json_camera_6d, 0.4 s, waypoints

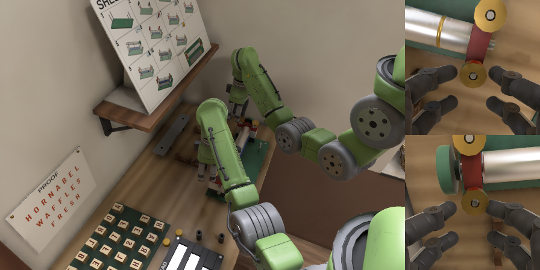R 136 -77 1129, -2 70 71, -45 63 -64, 27, tips 18 -23 147, 18 20 145, -18 23 147, -18 -24 147. L 22 122 929, -2 71 71, -18 69 -70, 31, tips 18 23 146, 18 -23 146, -18 -23 147, -18 23 147. Base. Camera 1678, 2 -71 -71
{"right": {"position": [0.136, -0.077, 1.129], "rotation": [0.891, 0.337, -0.304, -0.453, 0.625, -0.636], "gripper": 0.027, "thumb": [0.018, -0.023, 0.147], "index": [0.018, 0.020, 0.145], "middle": [-0.018, 0.023, 0.147], "ring": [-0.018, -0.024, 0.147]}, "left": {"position": [0.022, 0.122, 0.929], "rotation": [0.983, 0.142, -0.117, -0.183, 0.692, -0.698], "gripper": 0.031, "thumb": [0.018, 0.023, 0.146], "index": [0.018, -0.023, 0.146], "middle": [-0.018, -0.023, 0.147], "ring": [-0.018, 0.023, 0.147]}, "base": [0.000, 0.000, 0.000]}

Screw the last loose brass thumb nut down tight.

{"right": {"position": [0.140, -0.073, 1.126], "rotation": [0.887, 0.340, -0.313, -0.462, 0.624, -0.630], "gripper": 0.010, "thumb": [0.018, -0.021, 0.147], "index": [0.018, 0.013, 0.144], "middle": [-0.018, 0.021, 0.147], "ring": [-0.018, -0.021, 0.146]}, "left": {"position": [0.022, 0.123, 0.928], "rotation": [0.988, 0.123, -0.097, -0.155, 0.696, -0.701], "gripper": 0.030, "thumb": [0.018, 0.021, 0.146], "index": [0.018, -0.021, 0.146], "middle": [-0.018, -0.021, 0.147], "ring": [-0.018, 0.020, 0.147]}, "base": [0.000, 0.000, 0.000]}
